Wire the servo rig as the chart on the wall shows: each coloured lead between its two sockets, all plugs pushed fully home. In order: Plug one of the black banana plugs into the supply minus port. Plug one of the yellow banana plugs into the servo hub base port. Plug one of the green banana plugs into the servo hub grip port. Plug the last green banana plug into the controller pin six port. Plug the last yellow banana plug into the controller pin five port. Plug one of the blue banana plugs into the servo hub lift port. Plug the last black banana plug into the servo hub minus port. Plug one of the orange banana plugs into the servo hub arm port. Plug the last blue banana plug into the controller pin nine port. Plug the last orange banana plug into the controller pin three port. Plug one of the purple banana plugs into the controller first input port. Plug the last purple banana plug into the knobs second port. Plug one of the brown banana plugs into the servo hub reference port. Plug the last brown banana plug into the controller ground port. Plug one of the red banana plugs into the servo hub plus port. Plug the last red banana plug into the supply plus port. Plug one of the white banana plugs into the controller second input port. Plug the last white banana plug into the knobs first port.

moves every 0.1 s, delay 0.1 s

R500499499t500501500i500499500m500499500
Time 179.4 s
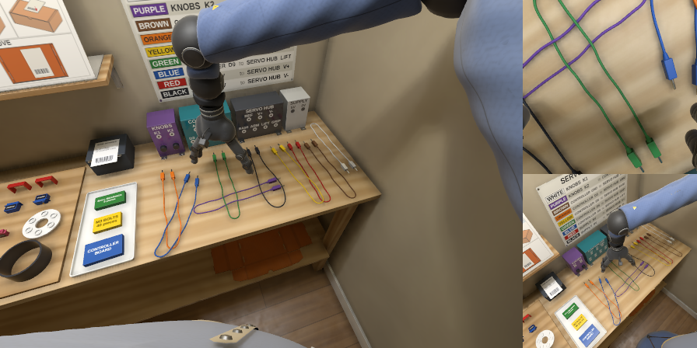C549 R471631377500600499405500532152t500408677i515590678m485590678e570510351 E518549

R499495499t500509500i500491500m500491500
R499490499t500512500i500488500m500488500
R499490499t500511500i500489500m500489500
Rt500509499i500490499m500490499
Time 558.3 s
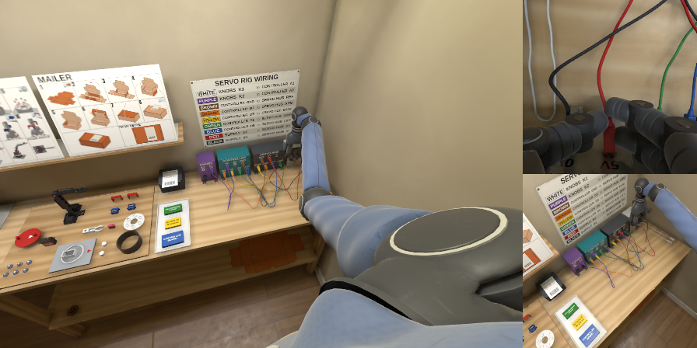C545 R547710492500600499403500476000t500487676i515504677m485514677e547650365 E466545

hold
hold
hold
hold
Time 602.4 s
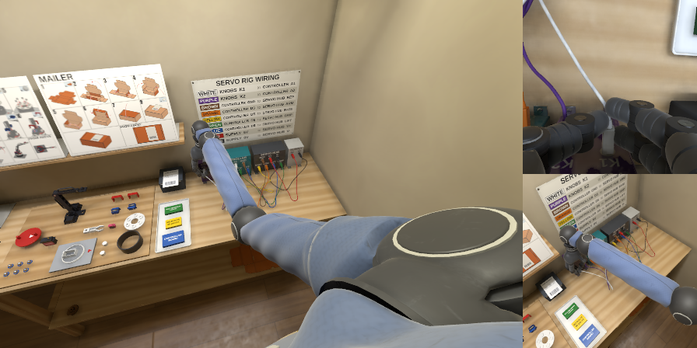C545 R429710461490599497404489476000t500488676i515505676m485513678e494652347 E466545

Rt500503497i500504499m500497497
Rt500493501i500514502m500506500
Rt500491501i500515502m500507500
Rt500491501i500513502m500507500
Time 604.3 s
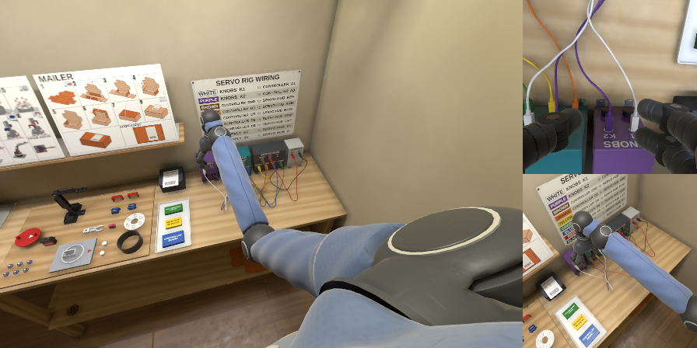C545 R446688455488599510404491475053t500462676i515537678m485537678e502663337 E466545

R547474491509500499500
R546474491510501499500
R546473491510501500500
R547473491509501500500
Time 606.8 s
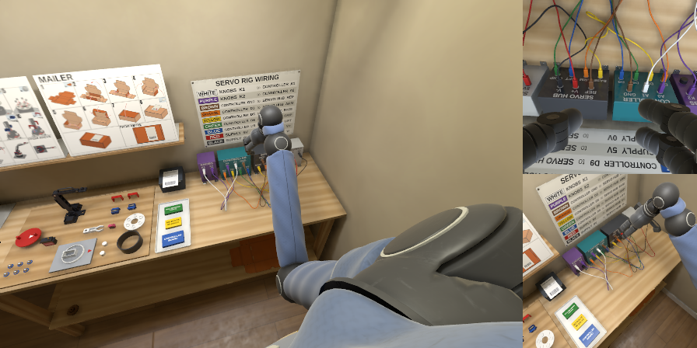C545 R501657447487587548403500475054t500461676i515537678m485537678e528681316 E466545

hold
hold
hold
hold
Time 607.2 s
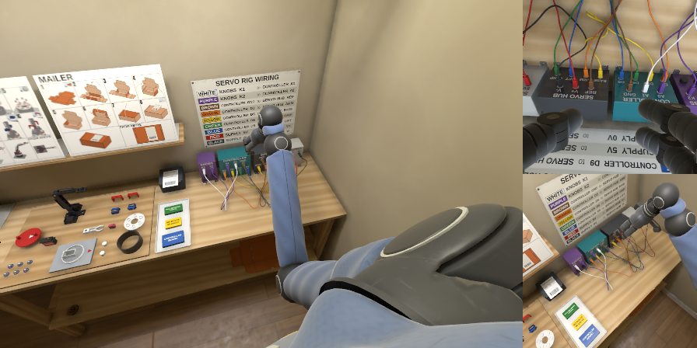C545 R501657447487587548403500475054t500461676i515537678m485537678e528681316 E466545

done
